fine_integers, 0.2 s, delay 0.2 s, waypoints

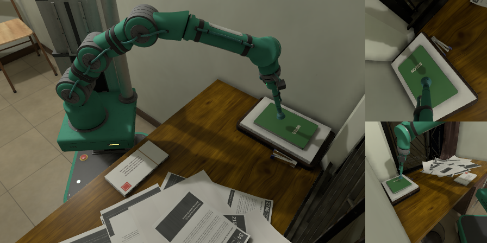R 204 787 101, 8 40 -91, 27 -89 -36, 40. Camera 873 355 833, -67 5 -74, 7 100 0
20367,78655,10103,-27161,-3569,-1944,4000

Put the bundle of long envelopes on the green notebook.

20625,76453,10931,-26653,-2851,-2083,4000
